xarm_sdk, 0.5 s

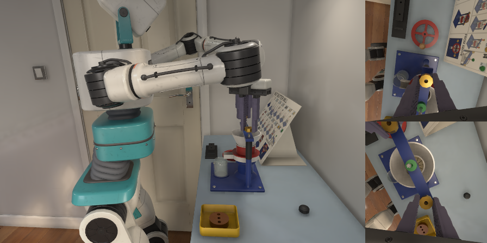R 467 -65 236, 0 -1 -100, 71 -70 0, 29. L 503 101 236, 0 0 -100, 100 10 0, 29. Base. Camera 186 -839 495, 7 96 -27, 99 -8 -6
right.set_servo_cartesian([466.6, -64.9, 236.5, 179.8, 0.2, 45.4])
right.set_gripper_position(191)
left.set_servo_cartesian([502.9, 100.7, 236.0, -179.8, 0.0, 95.6])
left.set_gripper_position(191)
base.move(0.0, 0.0, 0.0)

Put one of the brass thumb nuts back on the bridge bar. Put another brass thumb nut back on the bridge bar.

right.set_servo_cartesian([467.8, -65.4, 228.8, 179.8, 0.2, 45.7])
right.set_gripper_position(125)
left.set_servo_cartesian([503.5, 101.8, 229.5, -179.8, 0.0, 95.5])
left.set_gripper_position(2)
